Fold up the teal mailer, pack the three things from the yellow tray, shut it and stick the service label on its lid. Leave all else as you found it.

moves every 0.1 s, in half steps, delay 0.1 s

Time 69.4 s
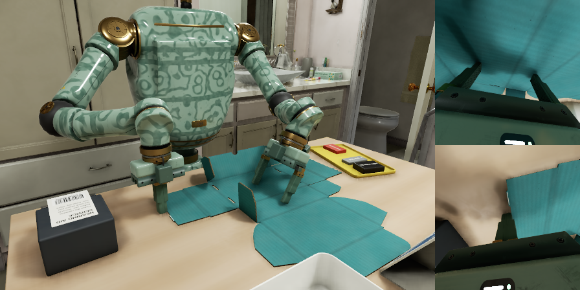C519 R468593399507599488584500554000e399546433 L534591418459588476550499413106e559551503

R506488501468506468500
R507478504488506467500
R508472505511506464500
R514464508527502460500
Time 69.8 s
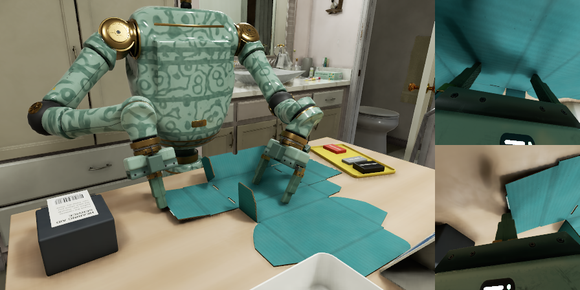C519 R469589399528593478585486550000e387545440 L534591418459588476550499413107e559550503

R517458511537498460500e475484503
R523450512542494460500e489488495
R529444514544490464500e501488487
R537438516538488474500e518488476
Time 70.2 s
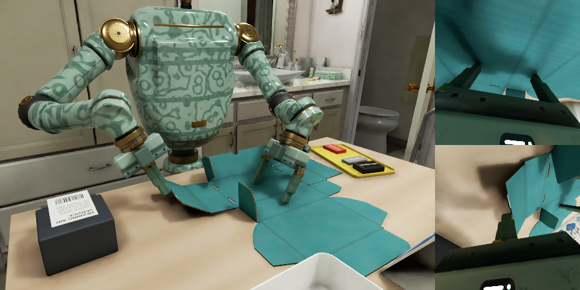C519 R473580402553585505575451544000e384542439 L534591418459588476549499413107e559551503

R545438523529488487500
R553440528517488503500
R560444533506488520500
R569450536499490535500
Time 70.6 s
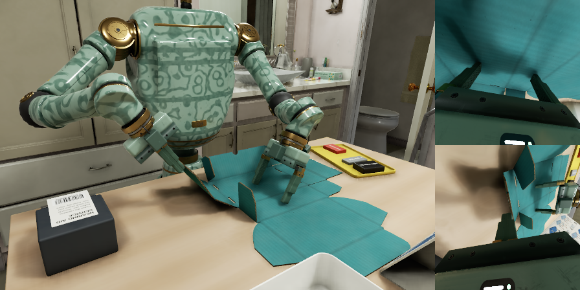C519 R483567408551584521572446542000e393538429 L534591418459588476549499413107e559551503

R576460541491494544500
R581472544485496547500
R581482544479498546500e637450454
R564492533480500535500
